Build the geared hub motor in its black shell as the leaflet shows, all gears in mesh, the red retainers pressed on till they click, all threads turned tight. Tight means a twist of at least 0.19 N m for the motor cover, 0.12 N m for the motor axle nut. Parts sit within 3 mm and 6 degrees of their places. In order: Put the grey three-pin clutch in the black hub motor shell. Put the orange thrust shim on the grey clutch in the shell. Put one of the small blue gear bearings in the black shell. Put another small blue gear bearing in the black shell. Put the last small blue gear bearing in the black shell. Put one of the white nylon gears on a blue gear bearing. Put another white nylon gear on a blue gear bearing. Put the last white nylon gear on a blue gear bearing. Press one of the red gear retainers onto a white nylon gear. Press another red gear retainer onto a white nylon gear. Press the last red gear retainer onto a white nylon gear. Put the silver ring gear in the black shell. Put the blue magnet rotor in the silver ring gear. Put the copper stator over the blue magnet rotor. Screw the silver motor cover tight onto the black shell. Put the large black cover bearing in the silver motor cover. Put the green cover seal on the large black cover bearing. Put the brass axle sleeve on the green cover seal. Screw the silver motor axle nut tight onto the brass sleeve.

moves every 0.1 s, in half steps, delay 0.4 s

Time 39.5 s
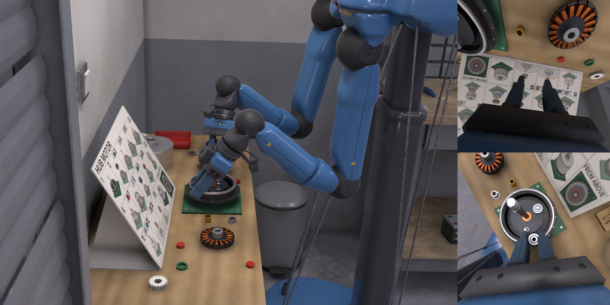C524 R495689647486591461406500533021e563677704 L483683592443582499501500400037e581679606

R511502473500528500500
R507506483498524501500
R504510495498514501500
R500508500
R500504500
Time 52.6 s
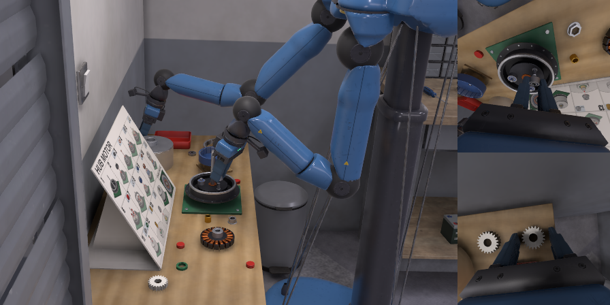C524 R427711748463593498494500600060e526660729 L497690628469593517452500413020e581679607

L500498500
L500492493
L499490484
L496500459
L491514431
L477536411
L463552404
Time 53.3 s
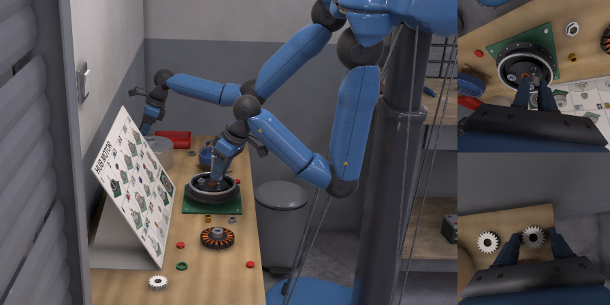C524 R427711748463593498494500600059e526660729 L497689627469593517451500413020e580679607

L448558410
L437558422499500498500
L444550437
L458538454
L477526477
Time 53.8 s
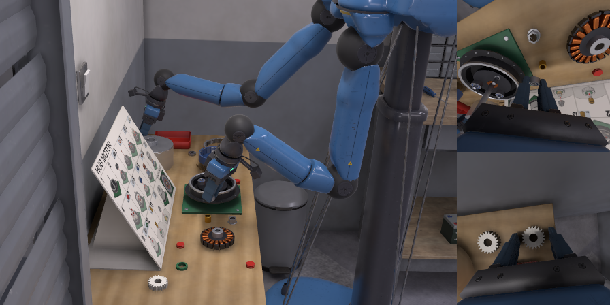C524 R427711748463593498494500600059e526660729 L491697606469593518451501413020e580679606

L490518492
L497510499
L500506500
hold
hold
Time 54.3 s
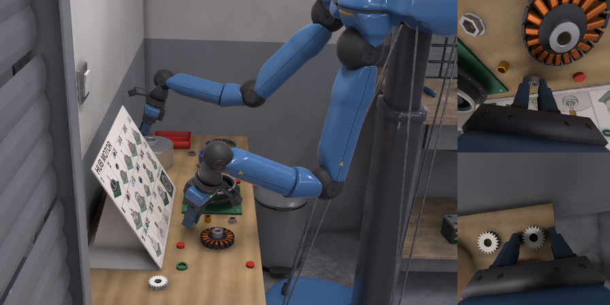C524 R427711748463593498494500600060e526660729 L480708593470594518451501413020e570679603

hold
L499498503500500500518
hold
L500500500
hold
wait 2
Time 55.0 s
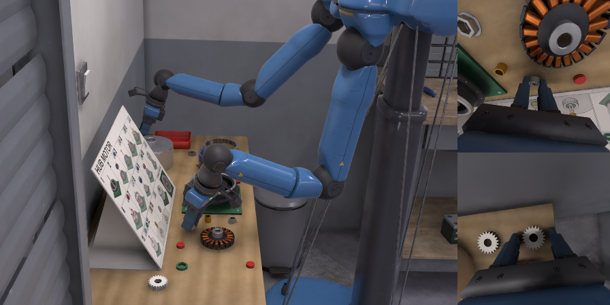C524 R427711748463593498494500600060e526660729 L479709593470594517451500413020e571679603

L500494500502496499500
L502484499503490498500
L502480499510470493500
L502480499521444488500
L502482499529426485500
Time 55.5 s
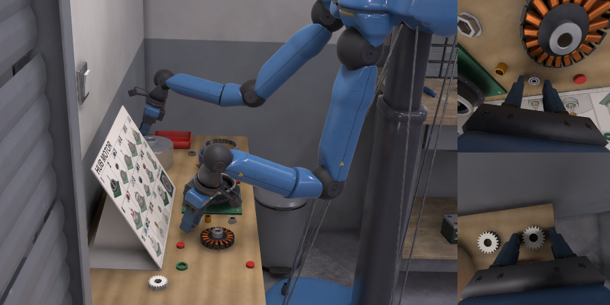C524 R427711748463593498494500600060e526660729 L480709593470594517452501413038e571679603

L502484499532418483500
L501486502532416480500
L499486503531416478500
L498488504531416478500
L498492508531416478500
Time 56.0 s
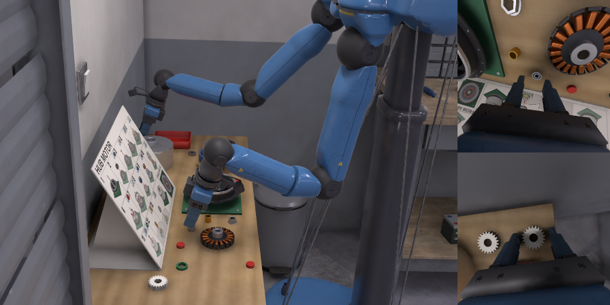C524 R427711748463593498494500600060e526660729 L480704593470593520498520402038e569678603

L497498509533416477500
L494502509533416477500
L493502505532416476500
L495500496531416474500
L497500492531416474500
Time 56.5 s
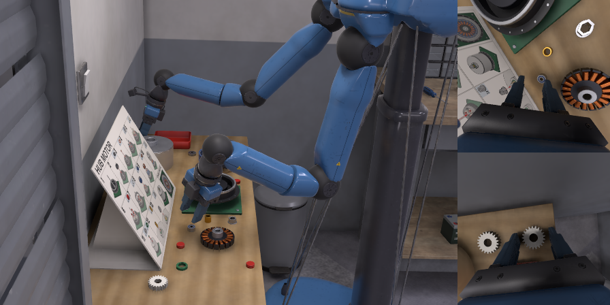C524 R427711748463593498494500600060e526660729 L480701594471593524566537435038e567678602

L503502493532416473500
L504506495529424475500
L503510498523438477500
L503510501516456484500
L502508499509476492500
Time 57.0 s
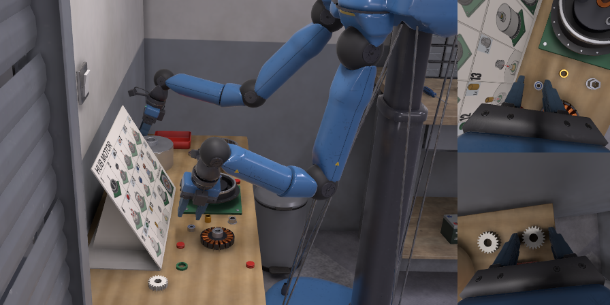C524 R427711748463593498494500600060e526660729 L479702594472591529595521525038e566678601

L500508500505490497500
L498504501502496499500
L500502500
hold
hold
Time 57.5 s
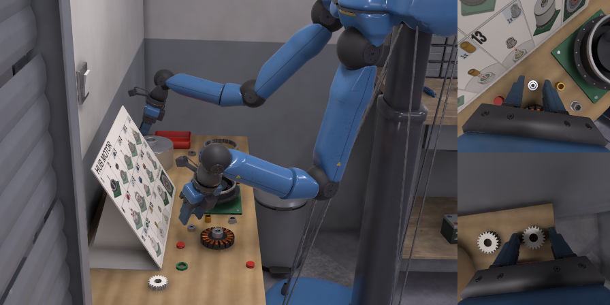C524 R427711748463593498494500600060e526660729 L480704593472590532576500565038e567678601

hold
L500508500
L501516502
L503520501
L502522499
L500520500
L498514501
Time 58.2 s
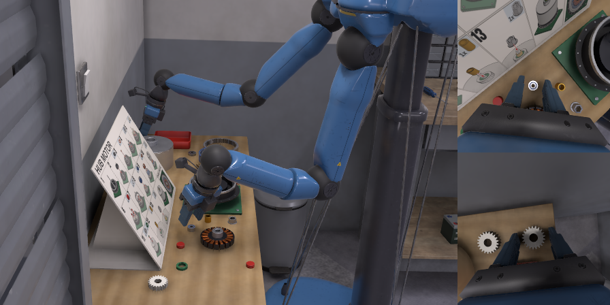C524 R427711748463593498494500600060e526660729 L480705593472590532576500565038e567678601

hold
hold
L500500500
hold
L500500500500500500462
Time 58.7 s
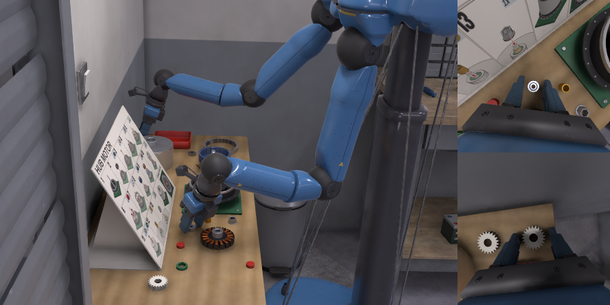C524 R427711748463593498494500600060e526660729 L480710593472590532576500565038e569678602

hold
hold
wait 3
L500496500
L500484500
L501468504
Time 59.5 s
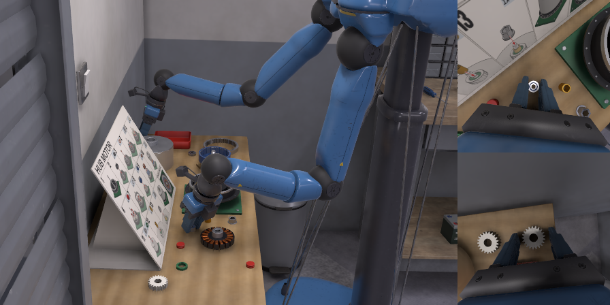C524 R427711748463593498494500600060e526660729 L480711593472590532576500565021e569678602

L508448522500496500500
L518436541500492500500
L535438568499488498500
L547446589499484498500
L555462598500484500500
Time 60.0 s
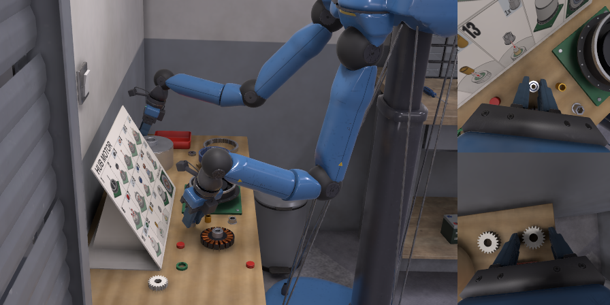C524 R427711748463593498494500600060e526660729 L481705594472590532575500566021e568678601

L553476597503486501500
L537486586503488501500
L522492567502492499500
L511500541
L504508519
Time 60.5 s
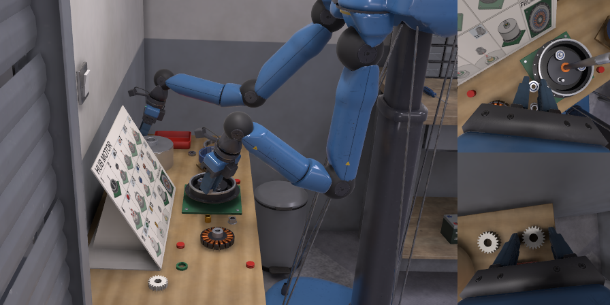C524 R427711748463593498494500600060e526660729 L493691616468591527566501575021e578679606

L500510507
hold
hold
hold
L500504500
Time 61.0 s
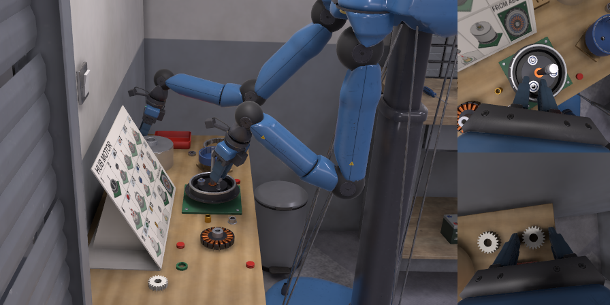C524 R427711748463593498494500600060e526660729 L497690628467591526562500578021e584679606

L501508502
L501510502
L500510500
L500512500
L498514501
L498520501
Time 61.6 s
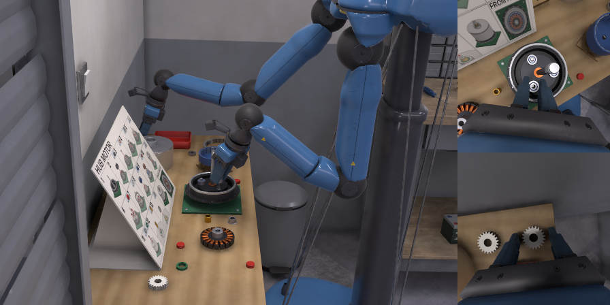C524 R427711748463593498494500600060e526660729 L498692629467591526562500578021e585679606

L499522503
L499518503
L498514501
L500504500
hold
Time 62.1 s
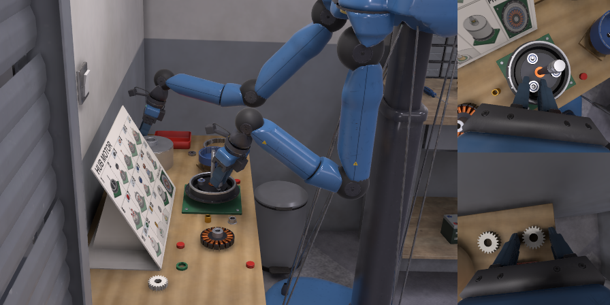C524 R427711748463593498494500600060e526660729 L497694628466590526562501578021e587679606

hold
R498502501500500500460 L498500501500498500523
R498502501500500500460
R498502501500500500460
hold
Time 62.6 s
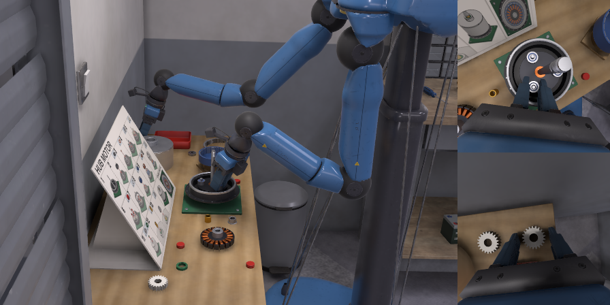C524 R427711748463593498494500600060e526660729 L498697629467591526562500578020e588679606

R498502501500500500460
R500502500500500500490
R500502500500500500490
R500502500500500500490
R500500500 L502498499
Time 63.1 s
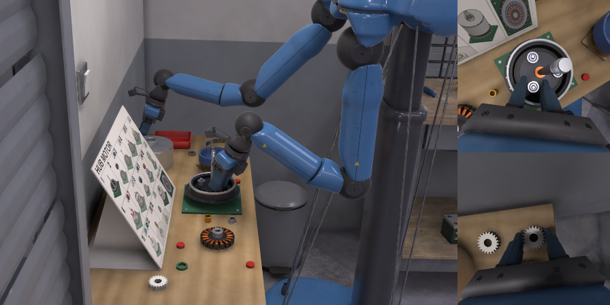C524 R427711748463593498494500600044e526659729 L497697629466591526561500579037e588679606

R500488500 L502490496
R502470499 L502482489
R505444494 L498478470500502500500
R516430484 L492476447
R537432465500498500500 L485482425500502500500
R556444444499494498500 L479492410500504500500
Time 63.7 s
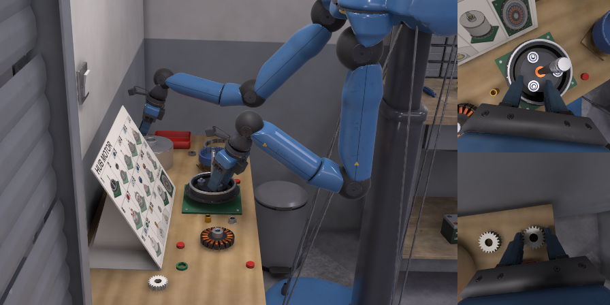C524 R427709748463593498494500600044e526660729 L498696628466591526561500579043e588679606

R570458430501488497500 L477504404497506499500
R580470418501480497500 L476510402496506501500
R582480412499476496500 L476512402497506499500
R582486407499474496500 L475514403497508499500
R577492401499470496500 L472514403496508501500
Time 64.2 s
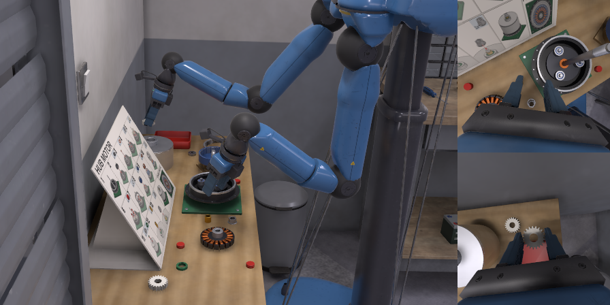C524 R436692738463593497491500600044e531664725 L494692609467590527564500577043e582679607

R572498397499468496500 L472514403496506501500
R565504394501466497500 L470514404497506499500
R560508390499466498500 L468512405496508498500
R559508389499466498500 L466508405496508498500
R556508388499464498500 L462506407498508497500
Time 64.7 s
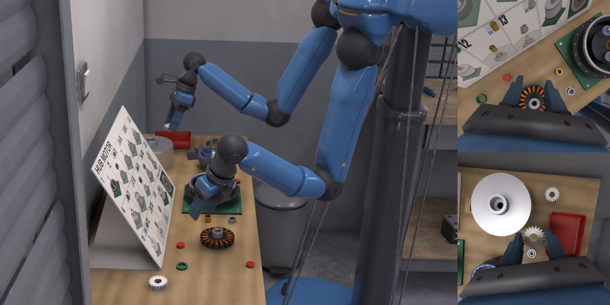C524 R458688713467594489467500594044e546672717 L486695582469591527569502572043e569678600

R555508386497466499500 L461502408498508497500
R555506386496468501500 L458500407499506498500
R556502388496468501500 L457500413499504498500
R560500390497470502500 L459500419499504498500
R561496395497474502500 L463506433499504498500
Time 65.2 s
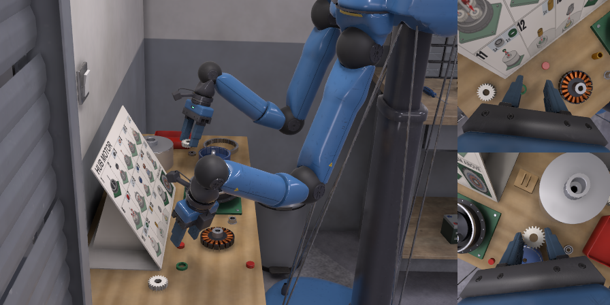C524 R475690683473594480439500579044e556676710 L477698556473592529575501566043e554673586

R557496403496478501500 L472514449
R545498420496484501500 L482522471497502499500
R534500440498490501500 L491526487
R522504465498494501500 L495520496
R512506482 L499512498
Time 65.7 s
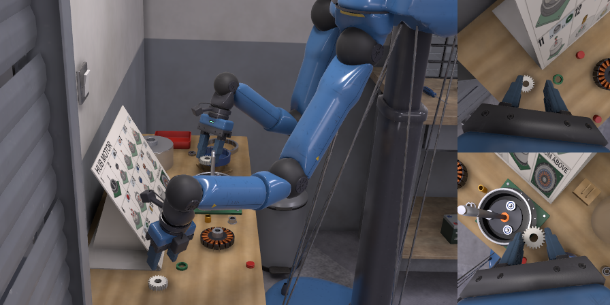C524 R490690653478593471420500560044e562677704 L466699534476592530578499563043e540660569

R504506492 L500506500
R502504499 L501504502
hold
hold
hold
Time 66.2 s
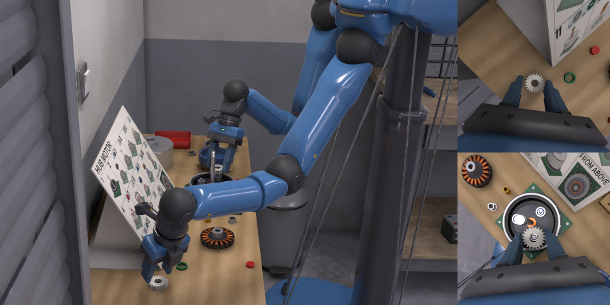C524 R497691641480593468416500555044e564677702 L464704531477593530578500562043e537657566

L500500500500500500516
hold
hold
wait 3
R500502500500498500500 L501500502
R501504502500496500500 L501504504500502500500
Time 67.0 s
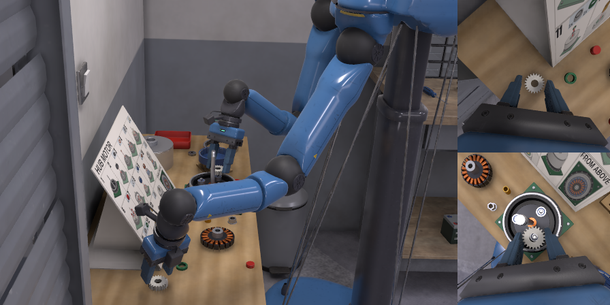C524 R497691641480593468416500555044e564677702 L464705531477593529578500562054e537657567

R502508503 L501508504500506500500
R502510503 L502512506500506500500
R501510502 L501516504500504500500
R500512500 L502520503
R499514498 L501518502
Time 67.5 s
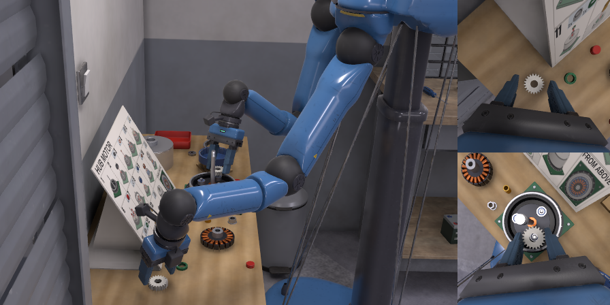C524 R497692641480593468415500553044e564677702 L464705531477593530579500561059e537657567

R500514500 L500514500
R501512502 L500508500
R500508500
R500504500
R500502500
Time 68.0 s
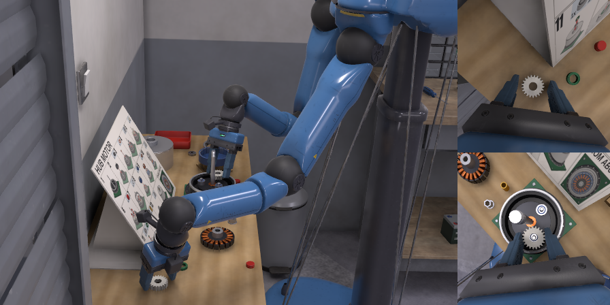C524 R497695641480593468415500553044e566677703 L465710532478593530581500559059e538657567

hold
hold
hold
R500500500500500500510 L500500500500502500460
R500500500500500500506 L500500500500502500460
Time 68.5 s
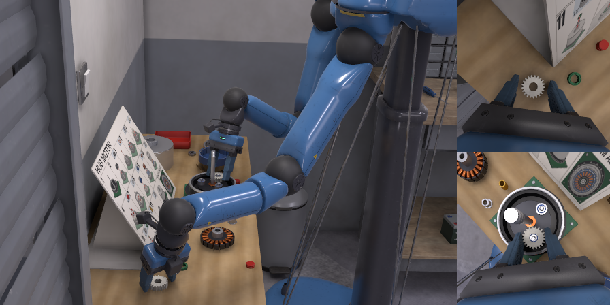C524 R497697642480593468415500553044e567678704 L465711532478593530581500559059e538657567

L500500500500500500460
L500500500500500500460
L500500500500500500490
L500500500500500500490
R501498502 L500498500500500500490
R505486507 L500488500
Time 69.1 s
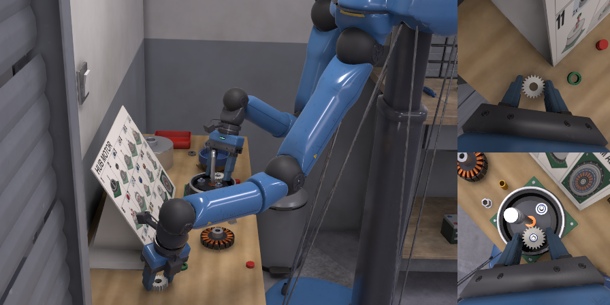C524 R497697642480593468415500553050e567678704 L465711532478593530581500559044e537657567

R505474514 L501472502
R496466532 L502448506
R486464553500502500500 L503432515498500501500
R466474577502506499500 L507436534498500504500
R448486594502508499500 L513450554499500506500
R438494601500510500500 L518466580497498507500
R435500603500512500500 L525480599497498509500
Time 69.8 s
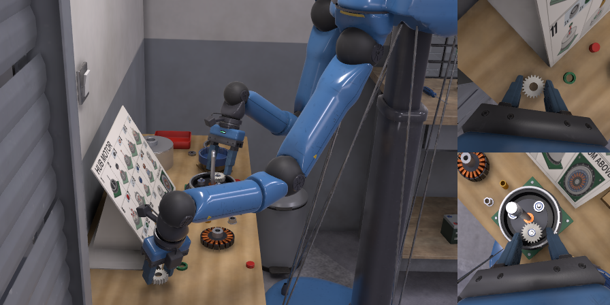C524 R497692645480593468415500553050e566678704 L465704532478593530581500559044e538658567

R433504604502512499500 L530494610498500511500
R433504604502514499500 L533504611498500511500
R434504601503514501500 L536514609500498510500
R434504601503514501500 L539520606503498508500
R432504603501516502500 L541516605505498504500
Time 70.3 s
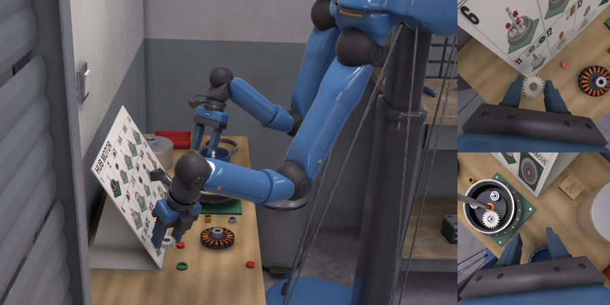C524 R486689668478593469419501559050e561677708 L468692547473592527580506560044e545667579

R432504603501516502500 L544510606
R428506600501514502500 L542500607505498497500
R423508597501514502500 L542492610507498493500
R420514585501514502500 L541488608506500488500
R416522568501512502500 L539484606505500487500
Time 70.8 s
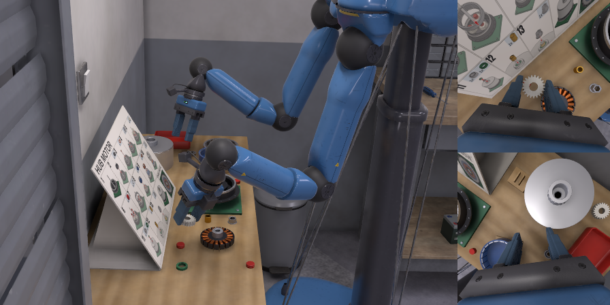C524 R465690700475593473428501570050e550674715 L479695580464590526578514561044e565677598

R412534539501510502500 L536482601504500488500
R414540513501508502500 L532482592502498489500
R428540494501506502500 L527488574502500492500
R447534486501504502500 L520494557501500494500
R469526487 L512500535502500496500
